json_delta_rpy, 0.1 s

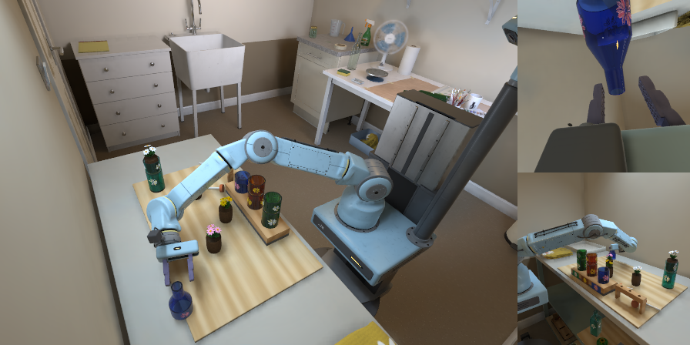R 752 -10 108, 26 91 -31, -96 27 -1, 46. Base. Camera 790 405 762, -44 -65 -62, -85 52 6

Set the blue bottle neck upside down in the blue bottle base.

{"arm": {"position": {"x": 1.0, "y": 6.6, "z": -2.2}}}
